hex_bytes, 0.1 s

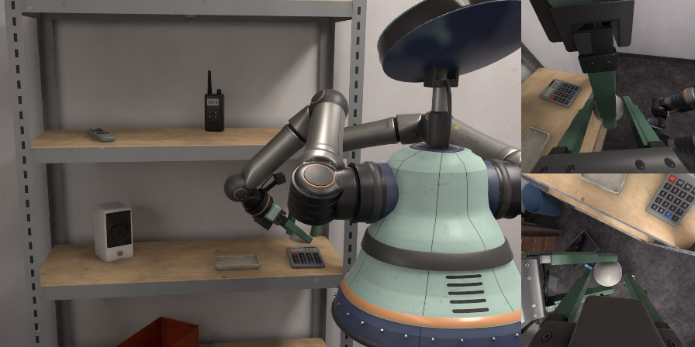R 109 453 1487, -19 98 -8, 87 20 46, 62. L 106 464 1487, 69 62 36, 46 1 -89, 55. Camera 619, 0 20 98, 100 -1 0

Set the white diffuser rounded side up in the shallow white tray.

7FE8048318008008003DB80080080080080080057F
